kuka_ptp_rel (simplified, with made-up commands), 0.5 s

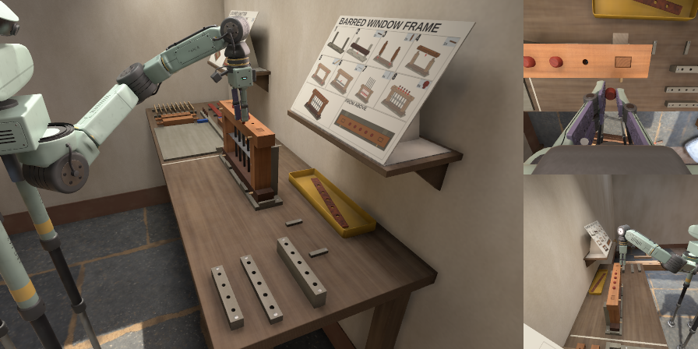R joints -49 114 69 78 -110 -111 -38, 754 45 316, 6 -1 -100, 0 -100 1, 17. Torso joints 608. Base. Camera 444 -871 622, 33 81 -48, 93 -38 0

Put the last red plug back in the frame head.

PTP_REL {A1 6.55, A2 -0.31, A3 4.02, A4 -17.20, A5 4.64, A6 -3.83, A7 11.86}
GRIP(11.1)
